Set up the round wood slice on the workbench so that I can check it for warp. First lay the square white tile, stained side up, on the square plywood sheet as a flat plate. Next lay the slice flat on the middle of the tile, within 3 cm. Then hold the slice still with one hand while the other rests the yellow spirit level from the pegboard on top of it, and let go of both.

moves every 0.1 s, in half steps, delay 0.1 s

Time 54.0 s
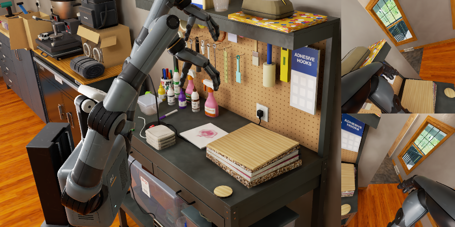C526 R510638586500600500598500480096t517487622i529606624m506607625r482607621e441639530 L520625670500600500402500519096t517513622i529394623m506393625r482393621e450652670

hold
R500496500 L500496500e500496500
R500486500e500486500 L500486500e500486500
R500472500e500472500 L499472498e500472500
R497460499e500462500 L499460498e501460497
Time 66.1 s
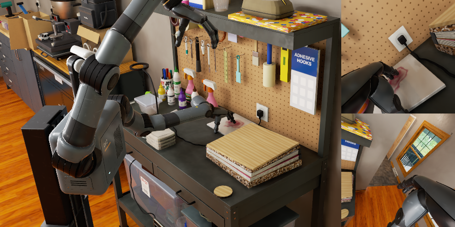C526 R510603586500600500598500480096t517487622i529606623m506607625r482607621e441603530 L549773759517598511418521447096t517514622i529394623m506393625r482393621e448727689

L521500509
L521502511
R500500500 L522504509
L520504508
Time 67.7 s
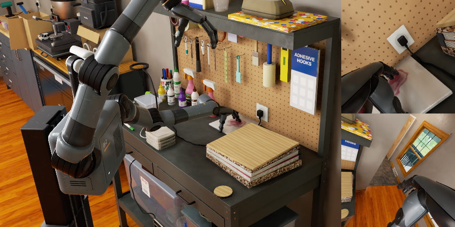C526 R510603585500600500598500480096t517487622i529606623m506607625r482607621e441603530 L557773763516598511418520447096t518517620i529394623m506393625r482393621e460721689

L508502505t500486504
Lt500484505
Lt500483505
Lt500481505
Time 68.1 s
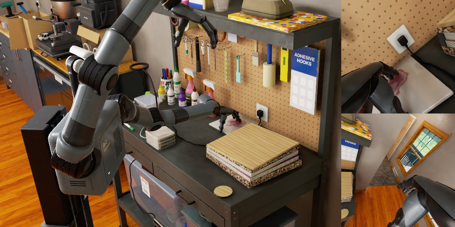C526 R510603585500600500598500480096t517487622i529606623m506607625r482607621e441603530 L557773763516598511418520446096t518518620i529394623m506393625r482393621e461720689

L508498505502500495500t500479506
L511494507505500492500t500478506
L511488507510500486500
L506480504513500478500
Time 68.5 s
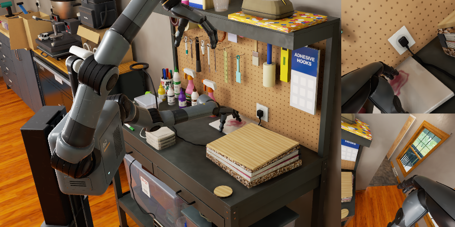C526 R510603585500600500598500480096t517487622i529606623m506607625r482607621e441603530 L557772763519597513419523447096t517519619i529394623m506393625r482393621e460721689

L503472501516500473500t500476507
L503462501519500472500t499475507
L503456501521500471500t499474507
L502454499520500469500t499473507
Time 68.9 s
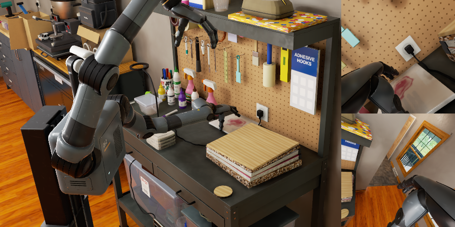C526 R510603586500600500598500480096t517487622i529606623m506607625r482607621e441603531 L556766762535591523425542450096t517520619i529394623m506393625r482393621e451728687

L502454499520502469500t499471508
L503452501522502468500t500471507
L503452503524500466500t500470507
L503454503525500465500t501469508
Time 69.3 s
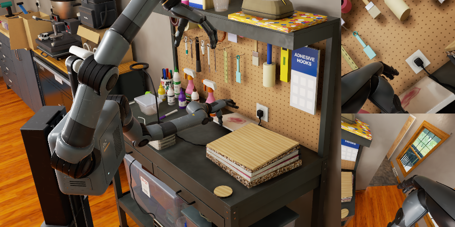C526 R509603585500600500598500480096t517487622i529606623m506607625r482607621e441603530 L555756761553577535436564457096t516519619i529394623m506393625r482393621e445735681

L506456504525500465500t501468507
L507460506525500463500t501468507
L509466507525502463500t501468507
L512470508525502463500
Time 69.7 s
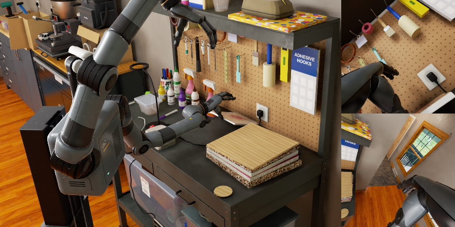C526 R509603585500600501598500480096t517487622i529606623m506607625r482607621e441603530 L553745760569557545453582468096t516514621i529394623m506393625r482393621e444740673

L515478512525500465500t502473505
L518486513524500466500t502478504
L520496514522500468500t502486502
L520500514520500473500t502498500
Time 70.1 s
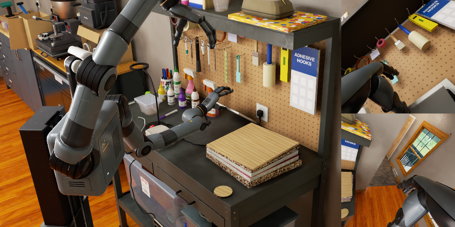C526 R509602585501600501598500480096t517487622i529606623m506607625r482607621e441603530 L553736760579533552472594481080t516490627i529394623m506393625r482393621e447741670

L517500511512500481500t502508499
L509490507507500489500t501510498
L511486507502500499500t501511498
L520492514495500508500t500509498
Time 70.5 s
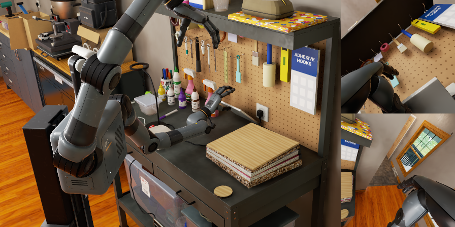C526 R511603586500600500598500480096t517487622i529606623m506607625r482607621e441603530 L557736763582522553482598488091t518501625i529394623m506393625r482393621e453739672

R499500498 L528498519488500515500t500507498
L534502522486500520500t500504499
L526502518491500516500
L509500507496500508500t500499500
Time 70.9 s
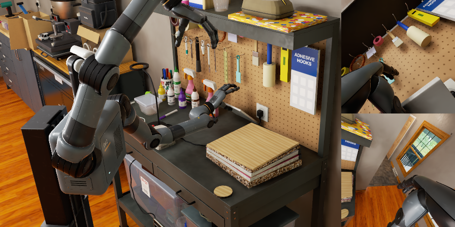C526 R510603586500600500598500480096t517487622i529606623m506607625r482607621e441603530 L563736766578536551470593480096t518514621i529394623m506393625r482393621e456735675

L500498500t500497501
Lt499496501
hold
R500500500 L497498499t499490503i500504501m500505500r500505500
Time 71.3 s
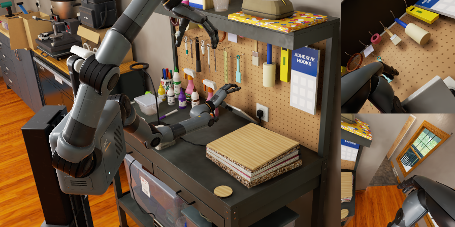C526 R510603586500600500598500480096t517487622i529606623m506607625r482607621e441603530 L563736767578537551469593480096t518514621i529394623m506393625r482393621e457734676

L494498496t499492502
L492498495498500501500i500504501m500505500r500505500
L494498496i499506500m500505500r500505500
L497498499499500503500m500505500r500505500
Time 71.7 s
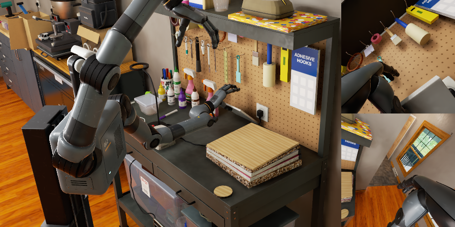C526 R511603586500600500598500480096t517487622i529606623m506607625r482607621e441603530 L562737766577538550468592479096t517511622i529399625m506399625r483399621e456735676

Li500504500m500505500r500505500
R500500500 L500500500499500503500i500505500m500505500r500505500
L500500500499500503500i499505500m500505500r500505500
L501500502497500503500i500505500m500505500r500505500
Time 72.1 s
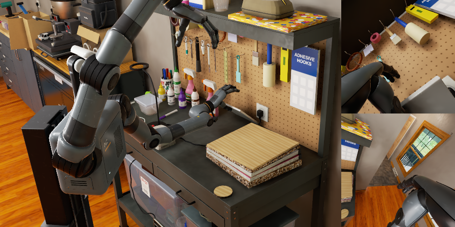C526 R511603586500600500598500480096t517487622i529606624m506607625r482607621e441603530 L562737766577540550467592478088t517510622i528407625m506405624r483406621e455735676

L501500502497500503500i500505500m500505500r500505500
L500500500498500505500i500505500m500505500r500505500
L503500501i500505500m500505500r500505500
L503500501497500503500i500505500m500505500r500505500
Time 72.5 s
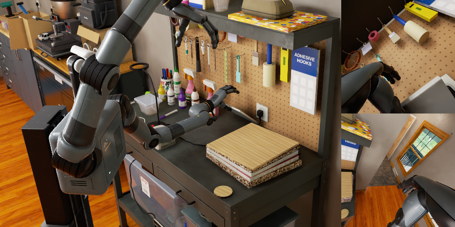C526 R510603586500600500598500480096t517487622i529606623m506607625r482607621e441603530 L562738766575544549464590476082t517510622i527413625m506411624r484412621e455735676

L501502502498500505500i500505500m500505500r500505500
L501502502498500505500i500505500m500505500r500505500
L503502501497500503500i500505500m500505500r500505500
L503502501497500503500i500505500m500505500r500505500
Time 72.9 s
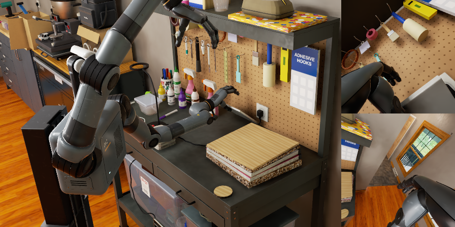C526 R510603586500600500598500480096t517487622i529606623m506607625r482607621e441603530 L562738767574547548461588474075t517510622i527419625m506418625r484418621e455735677

L503502501496500506500i500505500m500505500r500505500
L503502503496500506500i500505500m500505500r500505500
L503502503498500505500i500505500m500505500r500505500
L503502501498500505500t500497501i500505500m500505500r500505500
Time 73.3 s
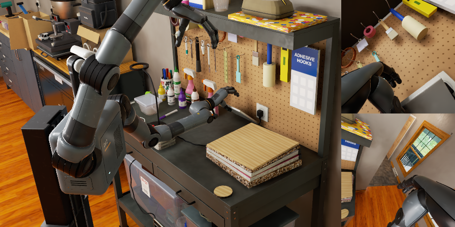C526 R510603586500600500598500480096t517487622i529606623m506607625r482607621e441603530 L563739767572551547458586472068t517509622i526425625m506424625r485424621e455735677

L503502501496500506500i500505500m500505500r500505500
L503502503496500506500i500505500m500505500r500505500
L503502503496500506500i500505500m500505500r500505500
L503504503496500506500i500505500m500505500r500505500
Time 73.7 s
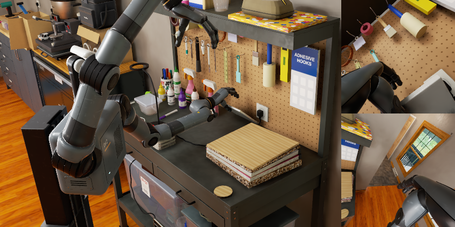C526 R510603586500600500598500480096t517487622i529606623m506607625r482607621e441603530 L563739767570555546454583469061t517508623i525432625m506430625r485431621e454734678

L503504503496500506500i500505500m500505500r500505500
L503504503496500506500i500505500m500505500r500505500
L503502503496500508500i500505500m500505500r500505500
L503502503496500508500i500505500m500505500r500505500
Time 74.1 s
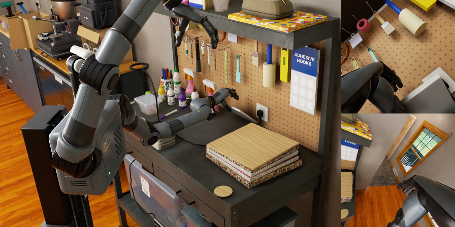C526 R510603586500600500598500480096t517487622i529606623m506607625r482607621e441603530 L564740768567560544450580467055t517508623i525438625m506437625r486437621e454733680

L503504503496500506500i500505500m500505500r500505500
L503504503496500506500t500494501i500502499m500500499r501506500
L503504503496500508500t500481503i499507497m500502498
L504504505495500508500t501466502i499513494m500506497r500502500
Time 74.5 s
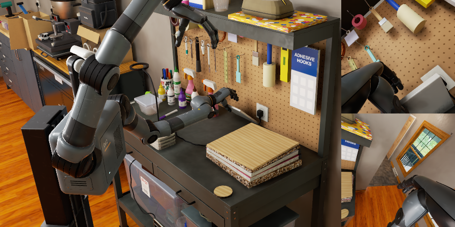C526 R510603586500600500598500480096t517487622i529606623m506607625r482607621e441603530 L564741768564565542446576464047t517506623i524443624m506441624r487444621e454732681

L503506503494500507500t502456497i499518491m500509496
L503504503496500506500t502465496i499512494
L505502502496502508500t503467487i499513496m500515497r500504500
L503502503495500508500t503468486i498519494m500515498r501508500
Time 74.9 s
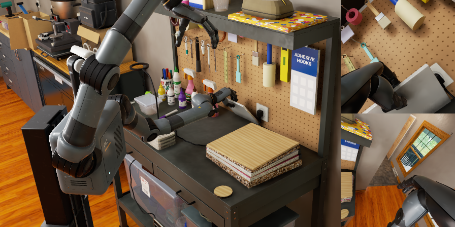C526 R510603586500600500598500480096t517487622i529606623m506607625r482607621e441603530 L565742768560569540442572462007t517475625i523454619m506450620r487445621e454730683

L503504503494500507500t503471487i498522491
L503504503496500506500t503474490i499517492m500507498
Lt502478493i499511494m500502499
L503504503499500503500t502485496i500506497m500498501
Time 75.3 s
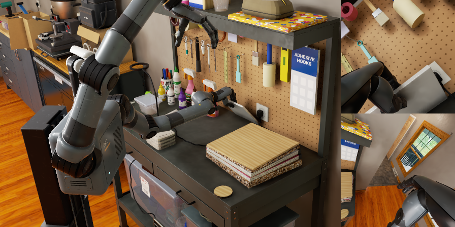C526 R510603586500600500598500480096t517487622i529606624m506607625r482607621e441603530 L565742768556574537439568459003t517479623i523459621m506458621r487452621e454728686

Lt501491498i500502499m500497502
L503504501t501495499i500501499m500497502
Lt500497500i500501500m500499501
Lt500499500i500499500m500499501
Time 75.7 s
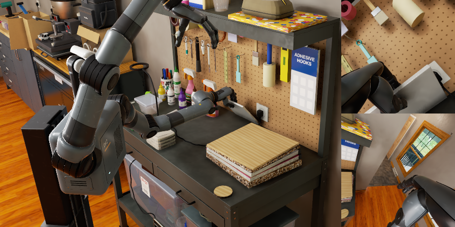C526 R510603586500600500598500480096t517487622i529606623m506607625r482607621e441603530 L565743769556574537438567459007t517480623i523458622m506455623r487453621e454727686

Lt500496500i500501500
Lt501493499i500502499m500501500
Lt501491499i500502500m500502499
Lt500493499i500501500m500501499
Lt501485497i500506497m500503498
Lt502472491i499513492m500506496
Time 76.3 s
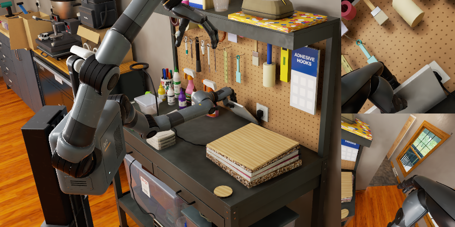C526 R510603586500600500598500480096t517487622i529606624m506607625r482607621e441603530 L565743769556574537438567459006t517479623i523457622m506456623r487453621e454727686

Lt504464487i499518490m500508495
Li499518489
Lt504466487m500508495
Lt504465487i499519489
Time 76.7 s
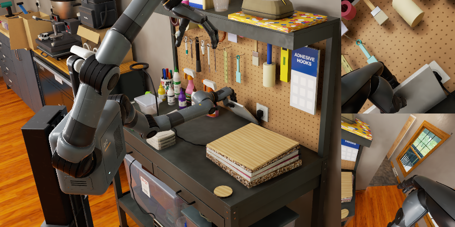C526 R510603586500600500598500480096t517487622i529606623m506607625r482607621e441603530 L565743769556574537438567459003t517476623i523457622m506456623r487453621e454727686

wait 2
L499496498499500503500
L495490498496500506500
L492476495492500512500
L484464491488500519500
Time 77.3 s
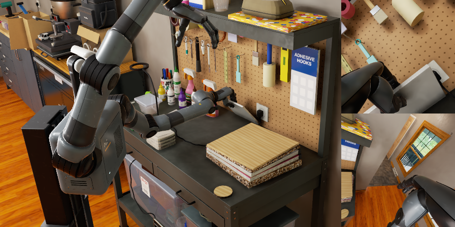C526 R511603586500600500598500480096t517487622i529606623m506607625r482607621e441603530 L565743769554576536437565458003t517476623i523457622m506456623r487453621e453727687

L477450485485500523500
L472442481482500526500
L471430479481502528500e478446544
L468424478482502526500t506466487i498520488m500511493r501507496e486442542
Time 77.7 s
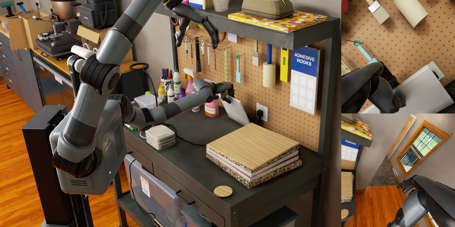C526 R511603586500600500598500480096t517487622i529606623m506607625r482607621e441603530 L560735766540588526427548451003t515476623i523457622m506455624r487452621e448720694

L467418474484500525500
L461416470484500525500
L460418461483500523500r500503499
L462422454486498520500
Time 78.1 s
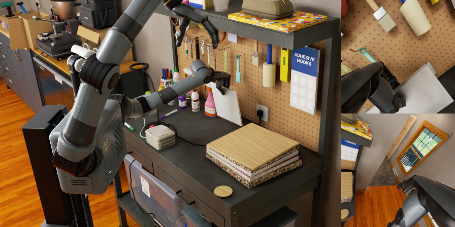C526 R511603587500600500598500480096t517487622i529606623m506607625r482607621e441603530 L552721760522597514420526447003t516476623i523457622m506456623r488455619e446709702

L472434442490498514500
L485448431493498509500
L502464420
L516474411500498500500
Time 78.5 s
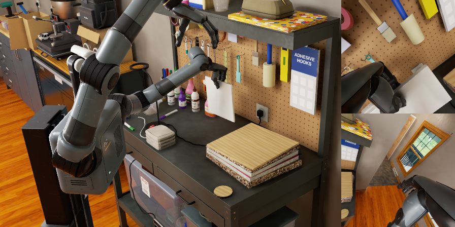C526 R510603586500600500598500480096t517487622i529606623m506607625r482607621e441603530 L546708748511599507418513444003t516476623i523457622m506456623r488455620e445705704

L527482405503496497500t506465486r500501499e506504498
L531486405504496494500
L530488403504498494500
L530488403502498495500
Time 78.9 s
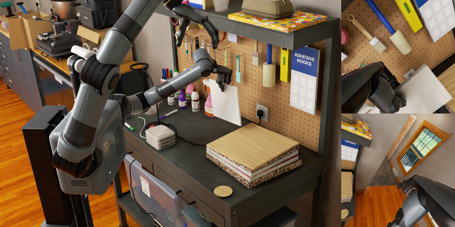C526 R511603586500600500598500480096t517487622i529606623m506607625r482607621e441603531 L551705728512599509420515443003t516476623i523457622m506456623r488455620e447706703

L532490403504498494500
L535490404505498492500
L537494405507498489500
L538496407510498486500
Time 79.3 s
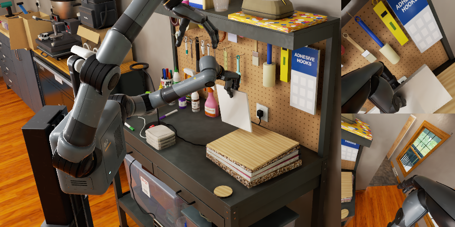C526 R511603586500600500598500480096t517487622i529606623m506607625r482607621e441603531 L558705707517598513421521442003t516476623i523457622m506456623r488455620e452707701

L542498407512500485500
L544500411513500482500t507465487i498521487m500510493r500501500
L538504420513498482500e537504480
L529508429512500485500e530504483
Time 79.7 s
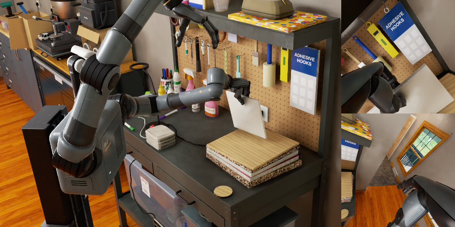C526 R511603586500600500598500480096t517487622i529606623m506607625r482607621e441603531 L568705688527594521425535443003t516476623i523457622m506456623r488455620e461707697

L518514446508500488500e518510485
L508520465507500489500e505514490
L494526479507500489500e490516497
L484528485507500491500e480516503
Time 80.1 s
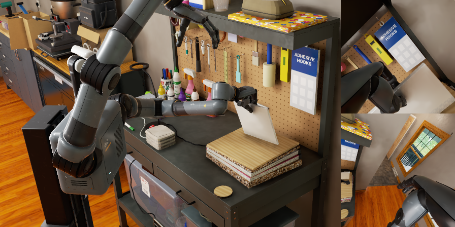C526 R511603586500600500598500480096t517487622i529606623m506607625r482607621e441603530 L573709676536589528430546446003t517476623i523457622m506456623r488455620e465709694

L477528483509500490500e474516505
L473528480510500488500e472516504
L471532479512500485500e470516505
L471536479513500482500
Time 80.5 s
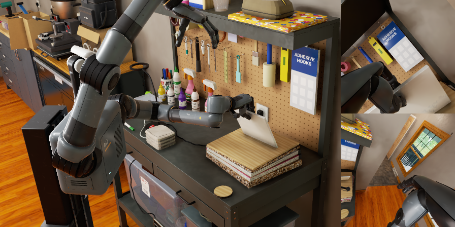C526 R510603586500600500598500480096t517487622i529606623m506607625r482607621e441603530 L569715672544583534434555449003t517476623i523457622m506457623r488455620e461713694

L471542479513500482500
L473542480513500482500
L474542482515500482500r500502498
L473540480515500482500
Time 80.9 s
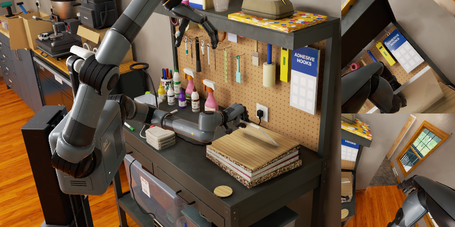C526 R510603586500600500598500480096t517487622i529606623m506607625r482607621e441603530 L563722668554573541442568455003t517477623i523458622m506457622r488456620e454717695

L476536481513500484500
L482532485510500488500
L488524490507500491500
L492516495504500494500
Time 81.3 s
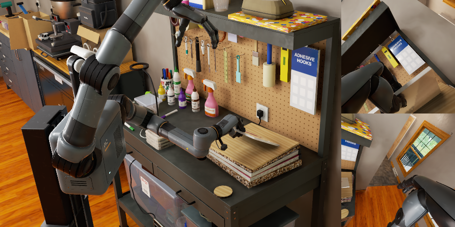C526 R510603586500600500598500480096t517487622i529606624m506607625r482607621e441603530 L558729664563561548451579463003t517477623i523458622m506458622r488457619e451720694

Lt507464486m500507495
L498502501500500500500
L500500500
hold
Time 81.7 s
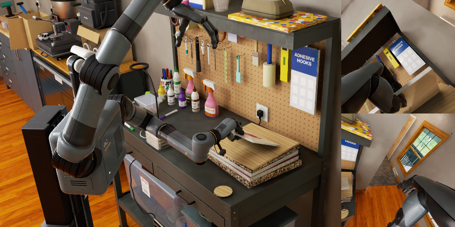C526 R510603586500600500598500480096t517487622i529606623m506607625r482607621e441603530 L557731663565558549454581464003t517477623i523458622m506458621r488457618e450721693

L501502502t505471491i499515491m500505497
L500510500497500503500t502490498i500505497m500502499e503496501
L500518500494500507500t500501500i500499500m500499500r500499500
L500514500493500509500t500501500i500499501r500498500
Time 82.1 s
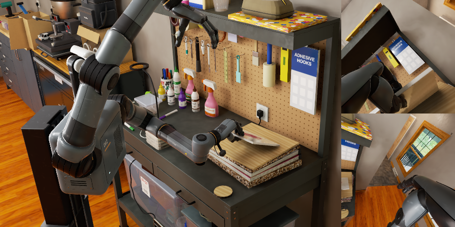C526 R510603586500600500598500480096t517487622i529606623m506607625r482607621e441603530 L557733663564560549453580464005t517479623i523458622m506458621r488457618e450721694

L501508502493500509500t500500499i500498501m500497500r500497500
L501504502493500509500t500500499i500498500m500497500r500497500
L500504500493500509500t500501499i501489502m500491501r499492501
L500504500493500509500t500503500i502474502m500484501r498481502
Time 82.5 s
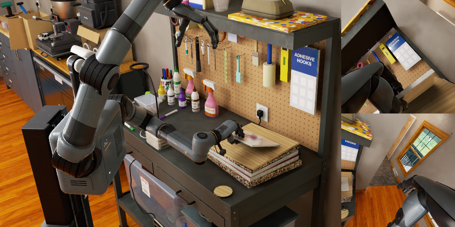C526 R510603586500600500598500480096t517487622i529606624m506607625r482607621e441603530 L557735663560566546448575460011t517483623i523456622m506454621r487454618e450721693

L501504502493500509500t500507501i502478502m500481502r498477502
L500504500495500508500t501512501i502479501m500480503r498477502
L500506500495500508500t501516500i502481500m500480502r498479501
L500508500492500507500t500514499i501485500m500482501
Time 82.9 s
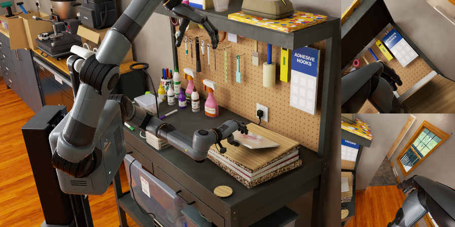C526 R510603586500600500598500480096t517487622i529606623m506607625r482607621e441603530 L557737663555572543443570457049t517495623i526428625m506431624r485427621e450721693

L499510498492500507500i501491500m500487500r499491500
L497510497493500509500
L497510499495500508500t500499500
L497512499495500508500t500496501
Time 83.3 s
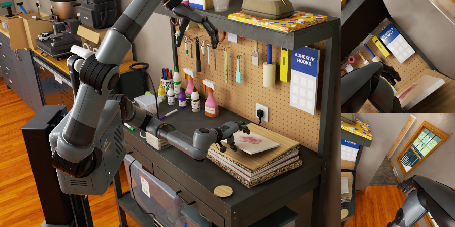C526 R510603586500600500598500480096t517487622i529606623m506607625r482607621e441603530 L556740663551577539439564453075t517507622i527415625m506415624r484415621e450722693

L499512498493500509500t500494501
L499510498493500509500t500493501
L499510498495500508500t499493501
L497512499494500507500t499493501
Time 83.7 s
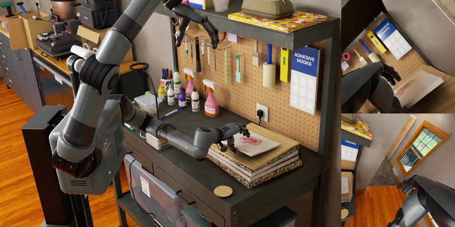C526 R510603586500600500598500480096t517487622i529606623m506607625r482607621e441603530 L556743662546582535435558450072t517504623i527415625m506415624r484415621e449723692

L498512501494500507500t499493501e501498502
L497512499496500506500t500493501e501498504
L495510498
L494506496t500494501
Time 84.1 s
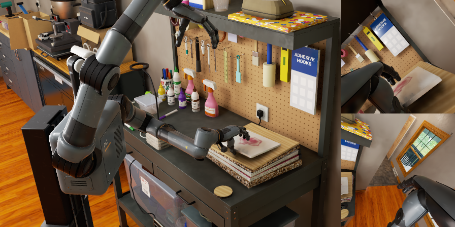C526 R510603586500600500598500480096t517487622i529606623m506607625r482607621e441603530 L556746662542585533433553448068t517499624i527415625m506415624r484415621e450723692

L493504494t500496500
L491502493
L488500492t500500499
L488500490t500502500
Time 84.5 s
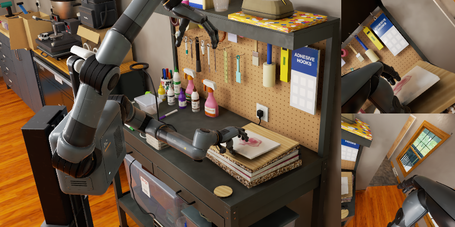C526 R510603586500600500598500480096t517487622i529606624m506607625r482607621e441603531 L554746661542585532433553448063t517495624i527415625m506415624r484415621e449724692

L485500488
L482500487t500502500
L481500484t500503500
L479502482
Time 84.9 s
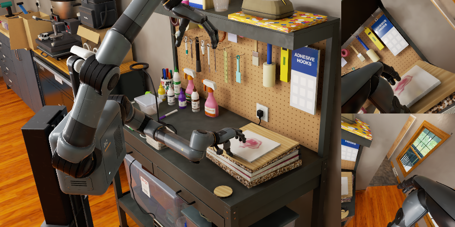C526 R510603586500600500598500480096t517487622i529606623m506607625r482607621e441603531 L550746658542585532433553448065t517497624i527415625m506415624r484415621e448724692

L476502481t500501500
L484500487t500498500
Lt500496500
Lt500495500
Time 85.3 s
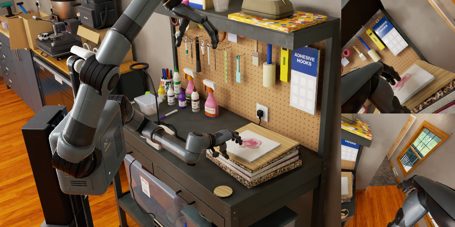C526 R510603586500600500598500480096t517487622i529606623m506607625r482607621e441604531 L546746655542585532433553448066t517497624i527415625m506415624r484415621e446726691

Lt500495500
Le505490507
Le518466521
L499498498e531444533
